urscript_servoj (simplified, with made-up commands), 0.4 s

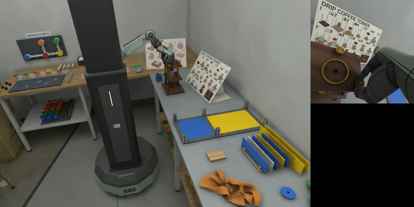R joints 83 -4 118 -19 -82 30, 85 -455 258, 0 0 -100, -44 -90 0, 9, tips 19 36 148, 22 76 150, 8 53 76, -13 50 68. Torso joints 837. Base. Camera -1389 -131 885, 83 -11 -54, -18 -98 -7
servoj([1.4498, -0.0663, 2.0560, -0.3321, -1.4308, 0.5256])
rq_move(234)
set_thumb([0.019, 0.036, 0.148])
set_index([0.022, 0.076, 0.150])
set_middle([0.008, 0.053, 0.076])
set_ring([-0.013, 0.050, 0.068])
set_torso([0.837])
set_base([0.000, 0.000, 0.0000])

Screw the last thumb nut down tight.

servoj([1.3885, -0.0351, 2.0238, -0.4569, -1.5221, 0.7349])
rq_move(255)
set_thumb([0.022, 0.059, 0.141])
set_index([0.024, 0.053, 0.141])
set_middle([0.008, 0.054, 0.076])
set_ring([-0.013, 0.052, 0.067])
